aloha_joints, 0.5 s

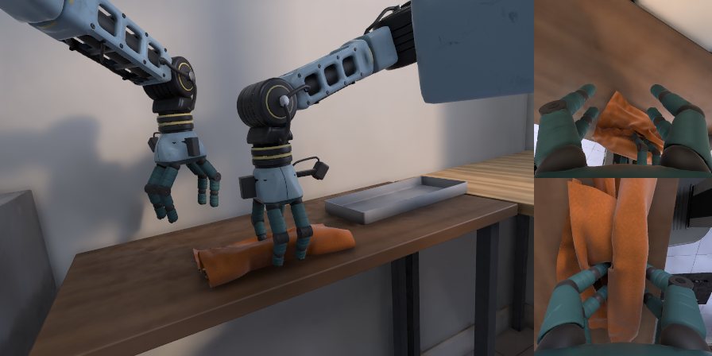R joints 85 -3 -108 87 -94 72 101, 363 96 20, 0 0 -100, -99 16 0, 33, tips 19 -25 131, 19 24 131, -19 24 131, -19 -25 131. L joints 100 38 -116 90 -83 70 -23, 521 189 83, 2 0 -100, 32 -95 1, 72, tips 18 44 131, 19 -44 131, -19 -44 132, -19 44 131. Torso joints 642. Base. Camera -17 326 216, 85 -49 -18, -51 -85 -11
[1.751, 0.664, -2.017, 1.565, -1.441, 1.226, -0.396, 0.64, 0.018, 0.044, 0.131, 0.019, -0.044, 0.131, -0.019, -0.044, 0.132, -0.019, 0.044, 0.131, 1.486, -0.058, -1.890, 1.517, -1.645, 1.255, 1.760, 0.29, 0.019, -0.025, 0.131, 0.019, 0.024, 0.131, -0.019, 0.024, 0.131, -0.019, -0.025, 0.131, 0.642, 0.000, 0.000, 0.000]

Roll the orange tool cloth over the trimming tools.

[1.728, 0.494, -2.024, 1.550, -1.472, 1.166, -0.505, 0.65, 0.018, 0.044, 0.131, 0.019, -0.044, 0.131, -0.019, -0.045, 0.132, -0.019, 0.044, 0.131, 1.488, -0.057, -1.888, 1.517, -1.643, 1.257, 1.759, 0.44, 0.019, -0.033, 0.131, 0.019, 0.032, 0.131, -0.019, 0.032, 0.131, -0.019, -0.033, 0.131, 0.640, 0.000, 0.000, -0.001]
